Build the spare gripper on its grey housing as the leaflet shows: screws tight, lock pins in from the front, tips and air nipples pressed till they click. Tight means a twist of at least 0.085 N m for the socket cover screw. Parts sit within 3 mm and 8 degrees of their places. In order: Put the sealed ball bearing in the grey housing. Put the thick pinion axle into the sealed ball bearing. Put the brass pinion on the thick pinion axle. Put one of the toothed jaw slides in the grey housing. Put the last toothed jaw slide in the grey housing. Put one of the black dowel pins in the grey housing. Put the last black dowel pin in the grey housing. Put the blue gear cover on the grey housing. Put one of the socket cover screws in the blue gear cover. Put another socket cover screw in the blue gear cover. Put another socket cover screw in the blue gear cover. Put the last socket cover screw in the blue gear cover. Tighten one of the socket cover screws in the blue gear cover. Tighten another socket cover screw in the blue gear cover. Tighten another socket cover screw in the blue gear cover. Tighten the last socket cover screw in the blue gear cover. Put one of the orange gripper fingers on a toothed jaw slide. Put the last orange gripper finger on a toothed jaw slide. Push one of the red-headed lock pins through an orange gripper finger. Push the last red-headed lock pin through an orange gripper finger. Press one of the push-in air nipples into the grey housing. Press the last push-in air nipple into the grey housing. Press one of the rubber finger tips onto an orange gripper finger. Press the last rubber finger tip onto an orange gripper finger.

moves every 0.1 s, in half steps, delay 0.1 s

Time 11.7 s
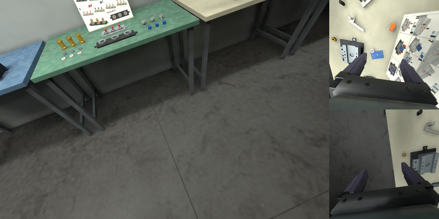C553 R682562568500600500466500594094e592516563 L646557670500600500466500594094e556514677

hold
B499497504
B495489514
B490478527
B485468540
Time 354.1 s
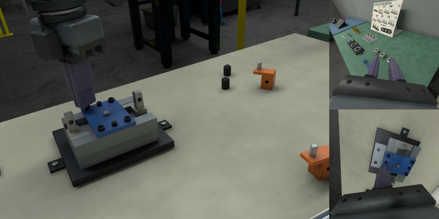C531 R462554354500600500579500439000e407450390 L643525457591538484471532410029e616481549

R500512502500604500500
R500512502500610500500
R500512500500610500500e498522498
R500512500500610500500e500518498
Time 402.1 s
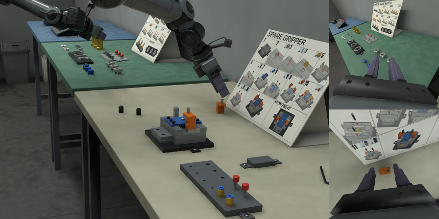C516 R543597626549587508516500401052e456512574 L430567749531538587584532456029e334523739

R500530502
R500532500
R500528500
R500522500
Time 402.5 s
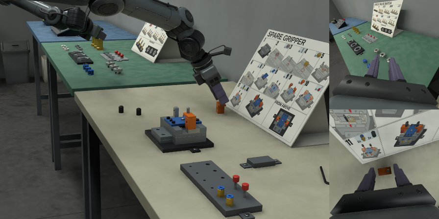C516 R543603626549587509517500401052e454517576 L430567749531538587584532456029e334523739

R502516502
R500510500
R500504500
hold
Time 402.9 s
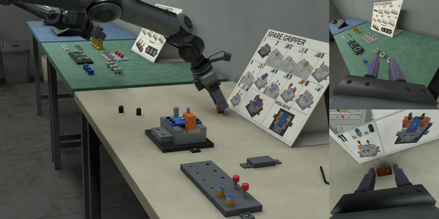C516 R543607626549587509517500401052e453521578 L430567749531538587584532456029e334523739

hold
hold
R500500500500500500460
R500500500500500500460
R500500500500500500460
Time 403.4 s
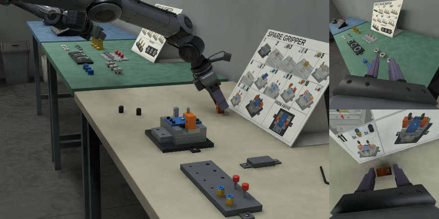C516 R543607626549587509516500401052e452521578 L430567749531538587584532456029e334523739

R500500500500500500460
R500500500500500500490
R500500500500500500490
R500500500500500500490
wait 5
R498486498
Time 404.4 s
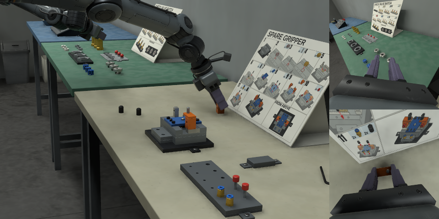C516 R543607626549587509517500401038e452521578 L430567749531538587584532456029e334523739

R496468494
R492448482500498500500
R478440466
R463436448500494500500e539430390
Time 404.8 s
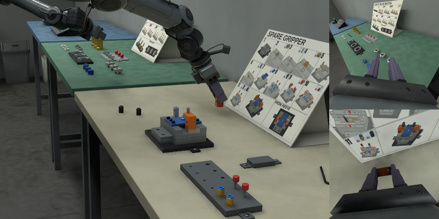C516 R541599623550586509517500401038e457513571 L430567749531538587584532456029e334523739

R453442435500492502500
R447452425500492502500
R443466421500492502500
R439476419500492502500
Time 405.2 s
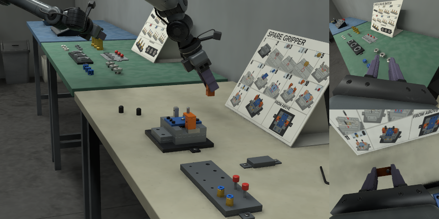C516 R531588609549586511523500403038e463499545 L430567749531538587584532456029e334523739

R439482417498494502500
R441488415498494500500
R441494417500492500500e475482400
R443500419500492502500e471486408
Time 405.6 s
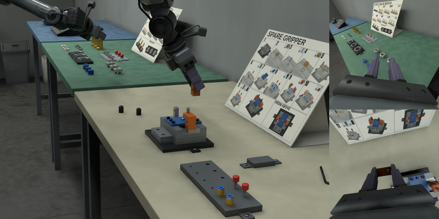C516 R518584591549586514528499404038e460492521 L430567749531538587584532456029e334523739

R447504425500494502500
R455506439498496502500
R465508452498496500500
R478508468
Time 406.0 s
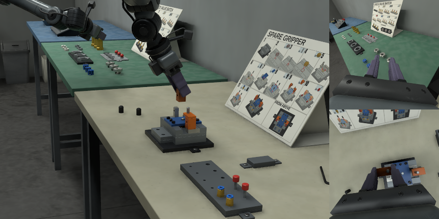C516 R507584576548587515532499405038e454491503 L430567749531538587584532456029e334523739

R486508480
R494504490
R498502496
hold
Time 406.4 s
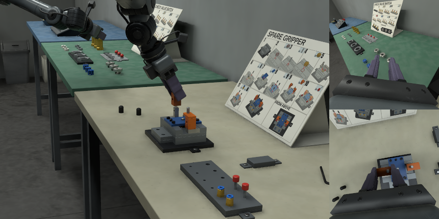C516 R505585572548587515533499405038e451492497 L430567749531538587584532456029e334523739

R500500500
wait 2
R500504500502500500500
R500508502e498514492
R500508502502500500500e500518494
R500508500e500514496
